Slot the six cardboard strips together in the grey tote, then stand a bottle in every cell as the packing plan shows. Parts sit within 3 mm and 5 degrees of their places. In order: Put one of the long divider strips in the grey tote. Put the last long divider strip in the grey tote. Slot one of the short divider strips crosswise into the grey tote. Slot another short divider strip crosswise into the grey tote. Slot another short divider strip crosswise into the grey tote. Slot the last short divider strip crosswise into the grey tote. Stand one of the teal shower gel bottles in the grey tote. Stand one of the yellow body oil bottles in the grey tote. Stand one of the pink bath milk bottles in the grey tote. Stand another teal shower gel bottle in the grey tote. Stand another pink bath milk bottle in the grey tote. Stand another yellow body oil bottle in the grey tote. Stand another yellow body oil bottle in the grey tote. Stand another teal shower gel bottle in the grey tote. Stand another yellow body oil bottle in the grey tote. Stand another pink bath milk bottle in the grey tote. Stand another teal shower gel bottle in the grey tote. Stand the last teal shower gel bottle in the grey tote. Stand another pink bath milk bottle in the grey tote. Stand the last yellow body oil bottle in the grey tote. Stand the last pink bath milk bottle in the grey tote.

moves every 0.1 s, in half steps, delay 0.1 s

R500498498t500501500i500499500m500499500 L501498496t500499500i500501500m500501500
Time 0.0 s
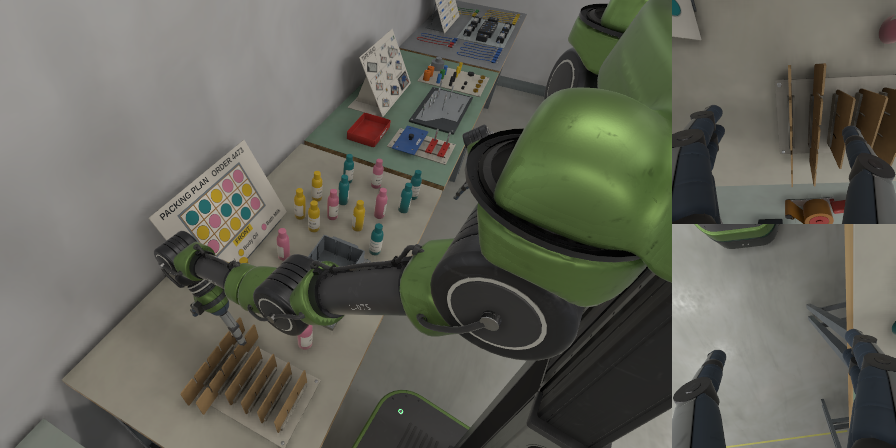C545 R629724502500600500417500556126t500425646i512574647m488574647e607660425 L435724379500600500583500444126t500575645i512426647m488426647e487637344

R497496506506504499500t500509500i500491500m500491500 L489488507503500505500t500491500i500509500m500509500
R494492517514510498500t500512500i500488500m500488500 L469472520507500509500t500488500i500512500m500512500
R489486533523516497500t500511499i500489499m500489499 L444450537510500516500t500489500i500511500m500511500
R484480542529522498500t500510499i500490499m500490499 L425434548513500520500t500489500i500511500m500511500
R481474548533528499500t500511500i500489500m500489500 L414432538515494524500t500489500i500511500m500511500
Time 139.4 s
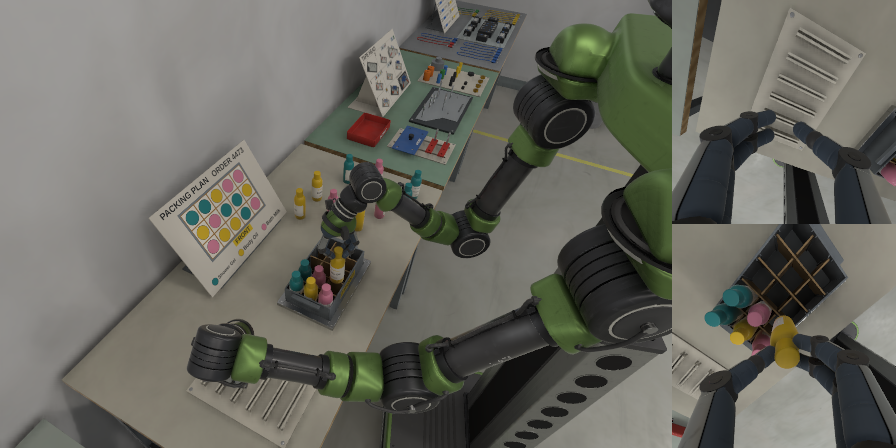C545 R507703422503600502591497541015t500485645i512518647m488515646e595693435 L457712346500600500511500599019t500519645i512483647m488482647e539676328

hold
hold
hold
R502512500502500502500
R500526500504500503500
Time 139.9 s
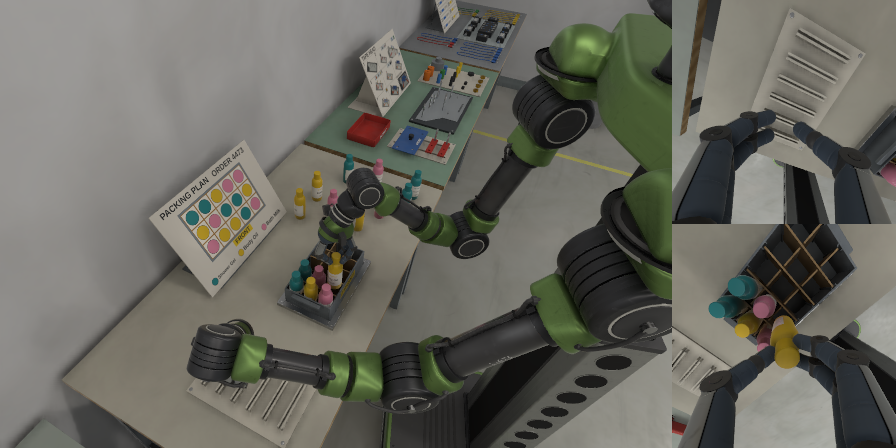C545 R506704419503600502591497541015t500485645i512518647m488515646e594693434 L457712346500600500511500599019t500519645i512483647m488482647e539676328

R500544498
R500556500i500487495
R502572500
R502582500
R502574500
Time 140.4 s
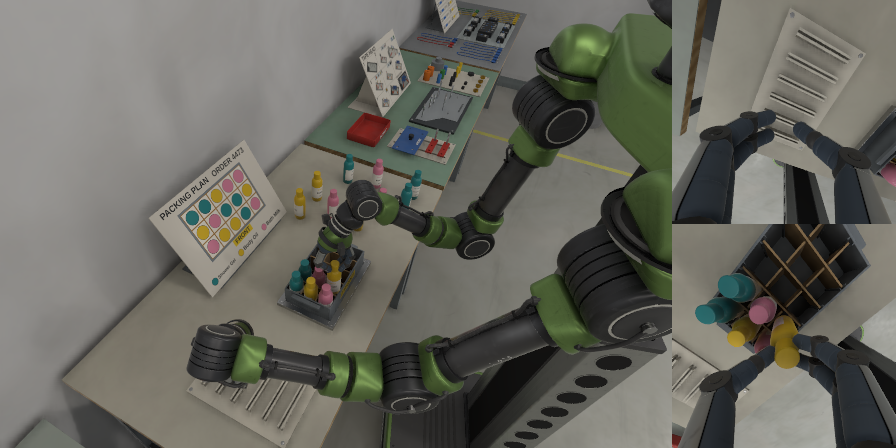C545 R506714419502600503591497541015t500485645i512518646m488515646e599694434 L457712346500600500511500599019t500519645i512483647m488482647e539676328

R502556500
R502530500
hold
hold
hold
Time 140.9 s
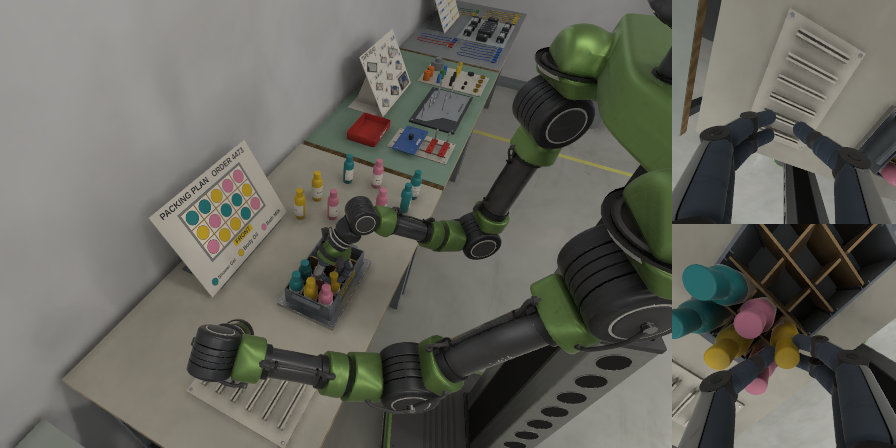C545 R505725419502600503591497541015t500485645i512518646m488515646e603694435 L457712346500600500511500599019t500519645i512483647m488482647e539676328

Rt500509497i500490497m500492498
Rt500503499i500497499m500497499
Rt500499500i500501500m500501500
Rt500498500i500502500m500502500
Rt500497500i500503500m500503500
Rt500496500i500504500m500504500
Rt500494500i500505500m500506500
Ri500502500
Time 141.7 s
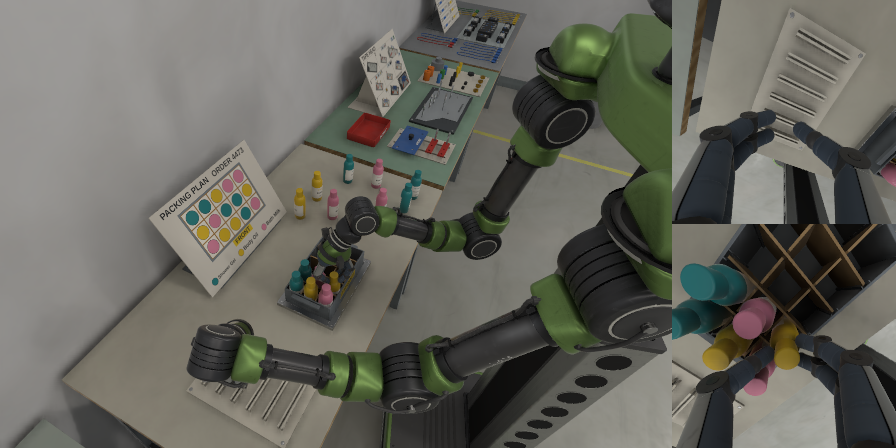C545 R506725419502600503591497541022t500481645i512521647m488519646e603694435 L457712346500600500511500599019t500519645i512483647m488482647e539676328

hold
hold
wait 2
R502494500t500499500
R502470500
R504438503t500498500i500501500m500501500
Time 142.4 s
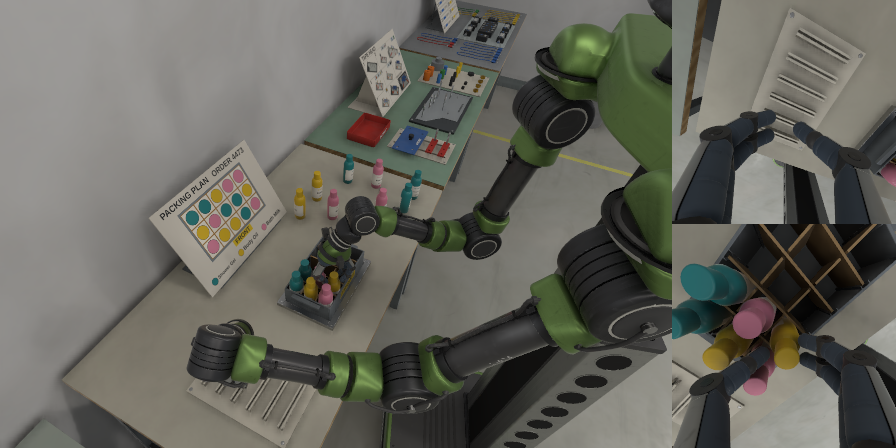C545 R506725419502600503591497541031t500475645i512524647m488524646e603694435 L457712346500600500511500599019t500519645i512483647m488482647e539676328

R506408513
R510398530
R519426565
R528466601
R537500624
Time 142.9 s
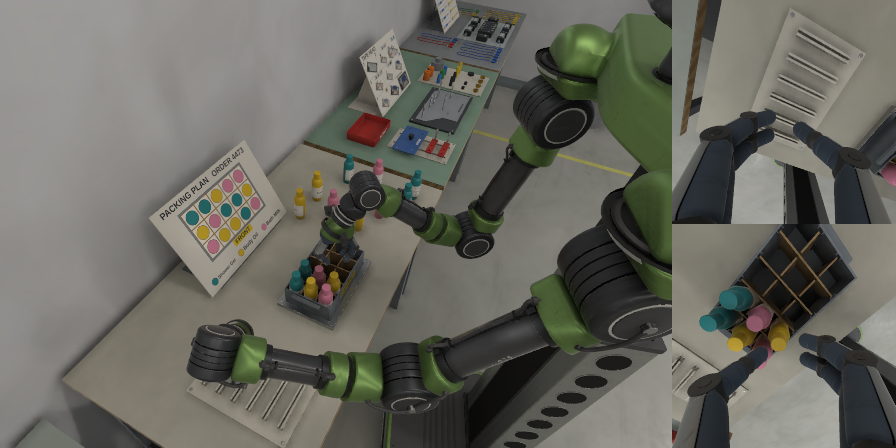C545 R507708425501600503591498541033t500474645i512525647m488524646e598694435 L457712346500600500511500599019t500519645i512483647m488482647e539676328

R540512633498502500500
R540516633
R540516633
R538514631500500502500
R538514631
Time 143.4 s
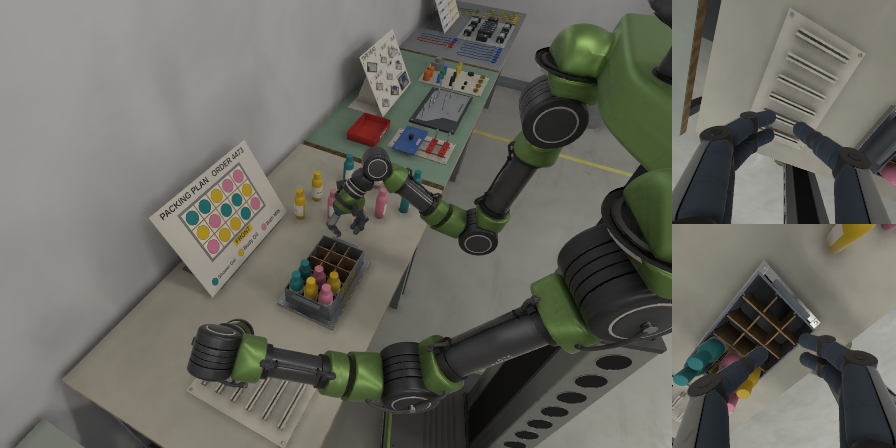C545 R515710454501600502592499540034t500474645i512525647m488524646e604694439 L457712346500600500511500599019t500519645i512483647m488482647e539676328

R538516631498500500500
R538516631498500500500
R538514631
R537514626
R533512612500500500500
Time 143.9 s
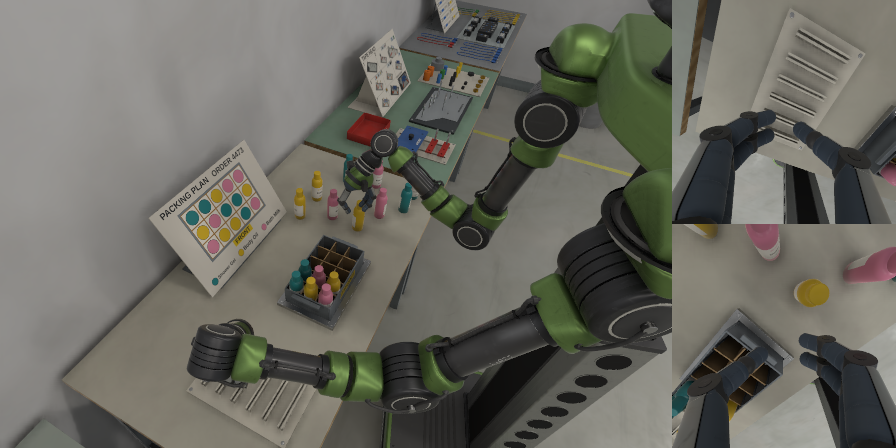C545 R523714482500600500592500540034t500474645i512525647m488524646e604694443 L457712346500600500511500599019t500519645i512483647m488482647e539676328

R526510588
R519506553
hold
hold
R502498498
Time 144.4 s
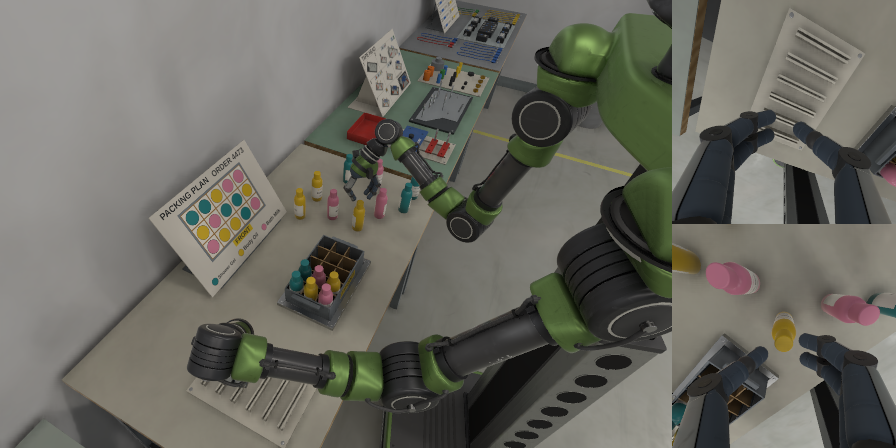C545 R528716497500600499592500540034t500474645i512525647m488524646e601693449 L457712346500600500511500599019t500519645i512483647m488482647e539676328

hold
hold
hold
R499518496t500501500i500498500m500499500
R497538493t500505499i500495499m500496499
R499552494t500501500i500499500m500499500
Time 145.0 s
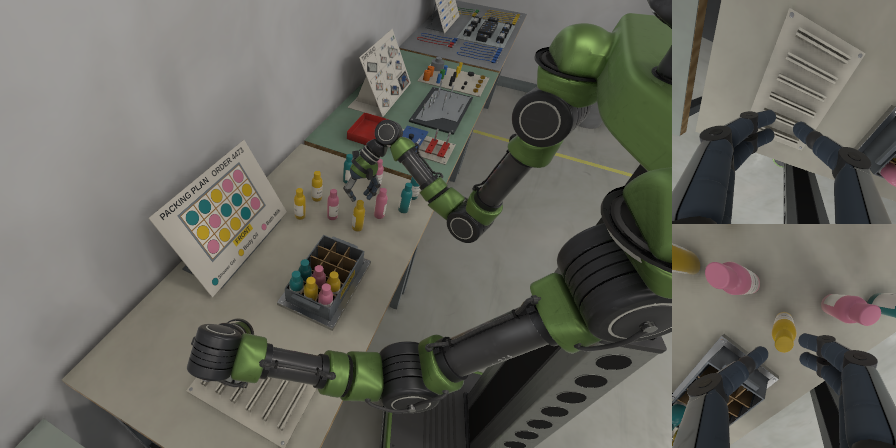C545 R527717497500600500592500540032t500474645i512524647m488524646e601693449 L457712346500600500511500599019t500519645i512483647m488482647e539676328

R501550496t500505499i500495499m500496499
R502534498t500500501i500500501m500500501
Rt500504499i500496499m500497499
Rt500499501i500502501m500501501
Rt500502500i500496500m500497500
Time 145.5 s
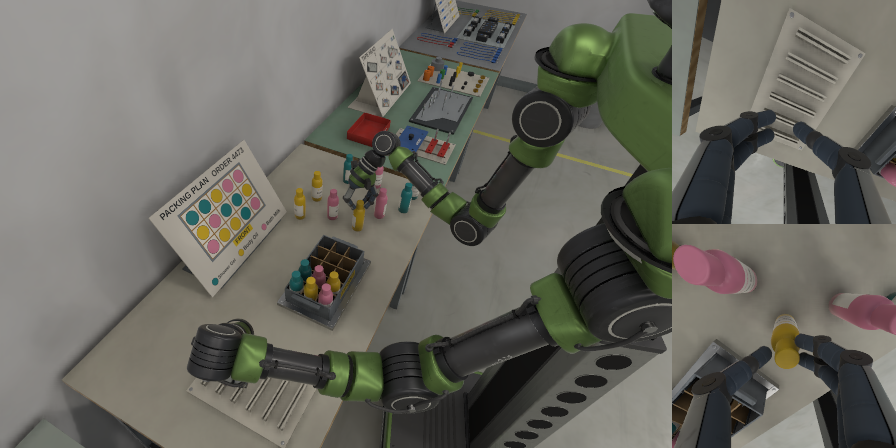C545 R527725496500600500592500540024t500479645i512520646m488521646e604694446 L457712346500600500511500599019t500519645i512483647m488482647e539676328

Rt500503501i500496500m500497501
Ri500495500m500496500
Rt500504500i500495500m500495500
Rt500499500i500500499m500495500
Rt500499500m500495500
Rt500504499i500496499m500499499
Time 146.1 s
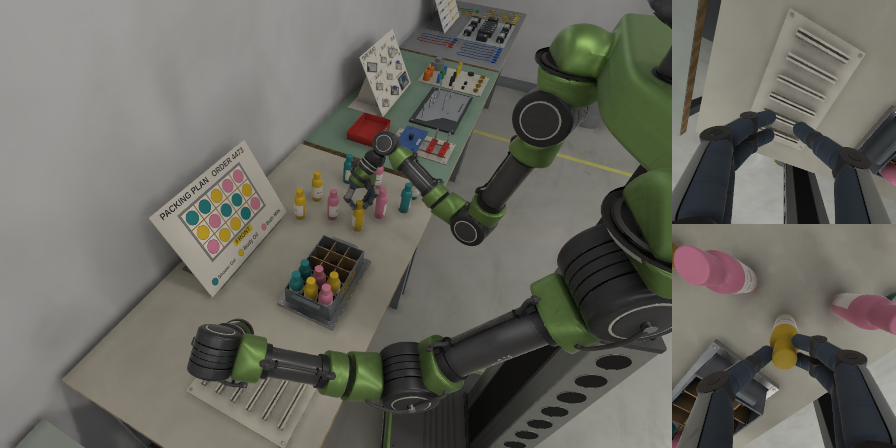C545 R527725496500600500592500540019t500480646i512517647m488516647e604694446 L457712346500600500511500599019t500519645i512483647m488482647e539676328

Rt500511496i500492498m500496498
R500494498
R499472496t500510497i500491498m500494498
R495444489t500510497i500490497m500493497
R484416473
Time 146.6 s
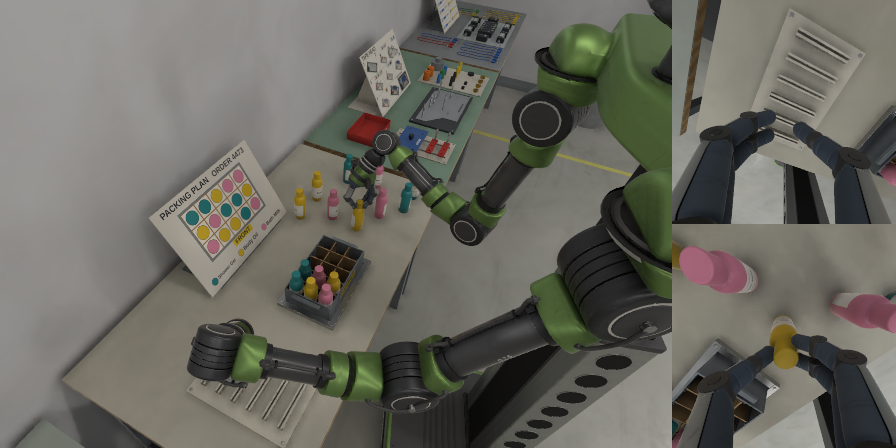C545 R527723496500600500592500540016t500483645i512516647m488516646e603694447 L457712346500600500511500599019t500519645i512483647m488482647e539676328

R472402454t500511496i500489496m500492497
R459404432t500512495i500488495m500491497
R453418417500498498500t500514495i500487495m500490497
R447440404
R442460395i500487495m500490496
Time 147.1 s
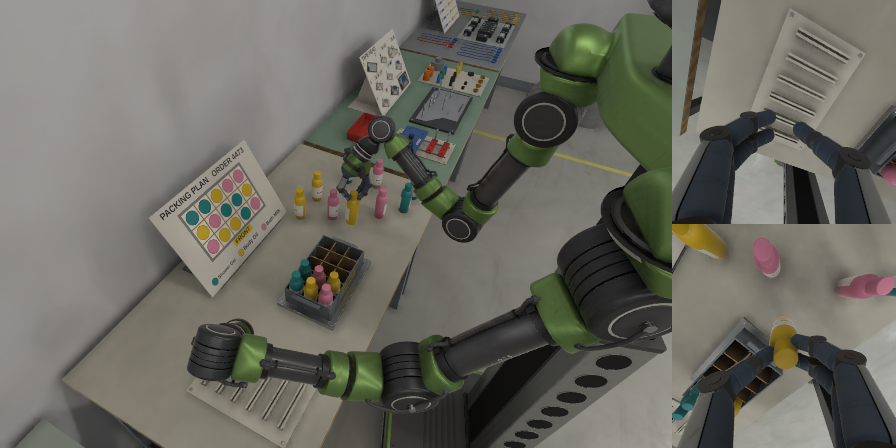C545 R519705484501600500591499541015t500483645i512516647m488515646e597693449 L457712346500600500511500599019t500519645i512483647m488482647e539676328

R439480390500500500500t500513495
R437492388
R437498388500500498500
R437502388
R433504391
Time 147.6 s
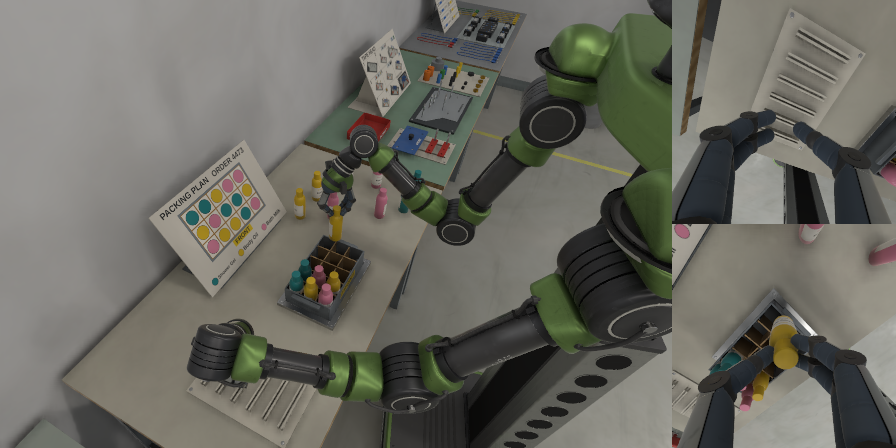C545 R505701460502600501591498541015t500483645i512516647m488515646e591692445 L457712346500600500511500599019t500519645i512483647m488482647e539676328

R430506397
R435508416
R446508436
R469504463
R486502484
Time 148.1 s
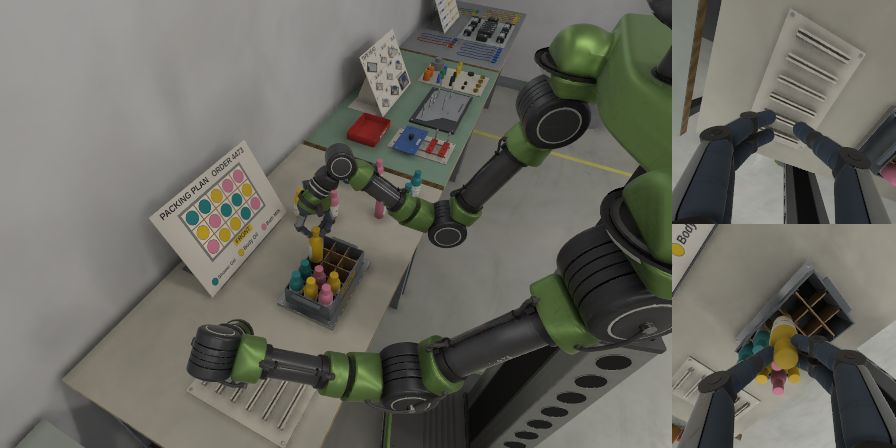C545 R491703441503600501591497541015t500483645i512516647m488515646e582689440 L457712346500600500511500599019t500519645i512483647m488482647e539676328

hold
hold
hold
R502512502504500503500i500486494
R502526502506500503500
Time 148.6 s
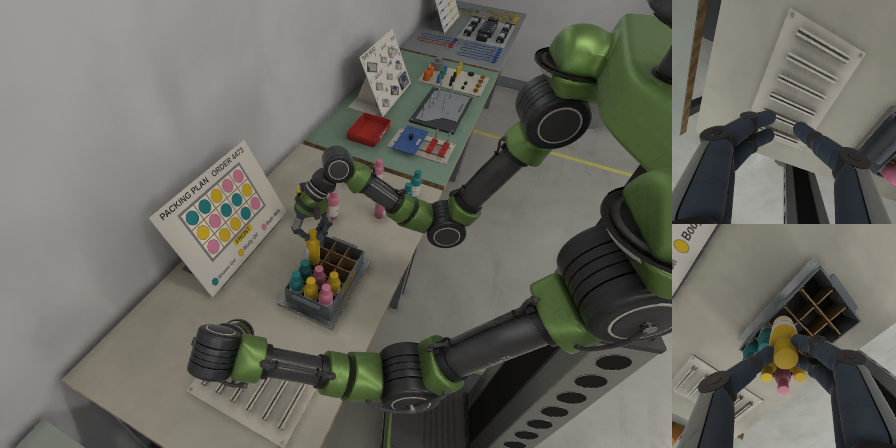C545 R490704440502600501591498541015t500483645i512516647m488515646e581689440 L457712346500600500511500599019t500519645i512483647m488482647e539676328

R502544500
R502556500
R502572500
R502582500
R504576501
